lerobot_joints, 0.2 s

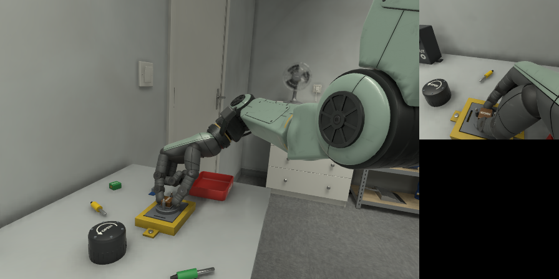R joints 74 10 80 49 -91 -41, 366 -337 48, 20 54 -82, 93 -36 -1, 8, tips 20 35 149, 21 72 151, 8 52 89, -14 48 80. Torso joints 784. Camera 288 161 296, -1 -97 -23, -100 -1 6
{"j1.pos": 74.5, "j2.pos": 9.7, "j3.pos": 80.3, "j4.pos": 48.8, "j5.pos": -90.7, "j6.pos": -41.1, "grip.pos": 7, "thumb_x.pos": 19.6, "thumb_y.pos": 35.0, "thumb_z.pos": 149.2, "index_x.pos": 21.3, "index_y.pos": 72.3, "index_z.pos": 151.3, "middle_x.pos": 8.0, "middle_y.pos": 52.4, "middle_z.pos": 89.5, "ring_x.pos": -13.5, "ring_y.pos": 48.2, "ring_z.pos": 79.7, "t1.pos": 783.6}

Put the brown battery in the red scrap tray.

{"j1.pos": 74.5, "j2.pos": 9.7, "j3.pos": 80.3, "j4.pos": 48.8, "j5.pos": -90.7, "j6.pos": -41.1, "grip.pos": 0, "thumb_x.pos": 20.6, "thumb_y.pos": 48.0, "thumb_z.pos": 145.2, "index_x.pos": 23.3, "index_y.pos": 59.3, "index_z.pos": 146.3, "middle_x.pos": 8.0, "middle_y.pos": 52.4, "middle_z.pos": 85.5, "ring_x.pos": -13.5, "ring_y.pos": 48.2, "ring_z.pos": 75.7, "t1.pos": 783.5}
